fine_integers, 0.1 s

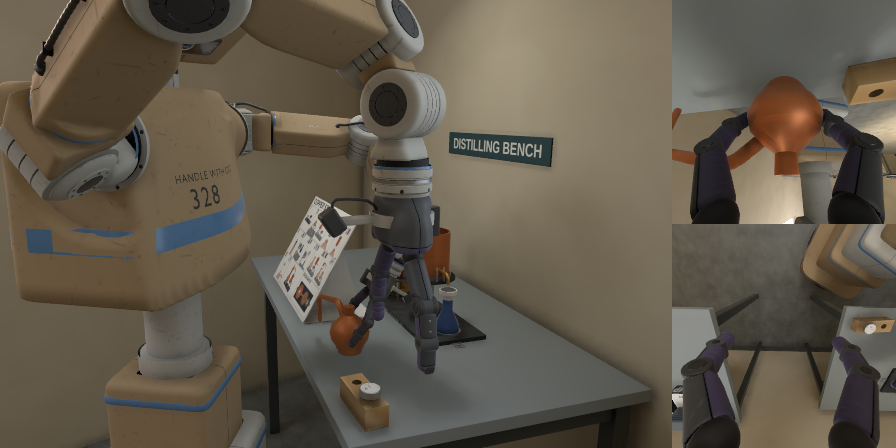R 406 -283 300, 0 0 -100, -41 91 0, 117, tips 0 -67 146, 0 66 147. L 291 196 86, -49 -18 -85, 33 -95 1, 73, tips 0 47 146, 0 -43 147. Base. Camera 418 -807 525, -15 97 -21, 99 15 -1
40560,-28279,29958,-6572,30715,-55,11683,0,-6693,14615,0,6649,14710,29112,19608,8566,28955,4817,-8136,7329,0,4655,14600,0,-4334,14678,0,0,0

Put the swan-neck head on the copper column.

40558,-28251,29963,-6573,30717,-72,11671,0,-6727,14603,0,6621,14716,30558,20587,12139,28131,6987,-7911,5878,0,2064,14231,0,-638,13789,1,-1,0
